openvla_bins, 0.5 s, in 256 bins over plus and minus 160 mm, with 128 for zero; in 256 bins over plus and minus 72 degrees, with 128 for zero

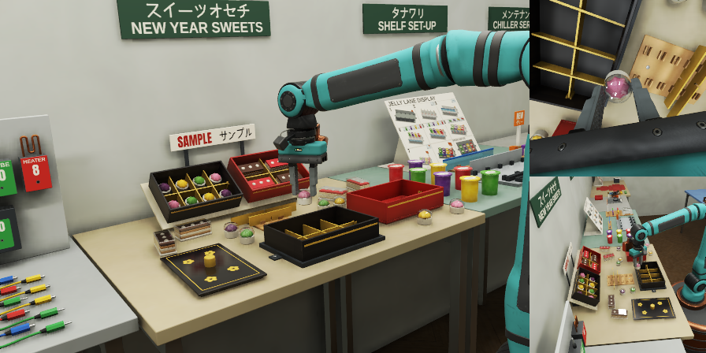R 98 35 1176, 6 97 22, -90 -4 44, 36. Camera 1246, -7 -97 -22

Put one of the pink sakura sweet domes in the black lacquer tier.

117 157 45 131 166 136 79
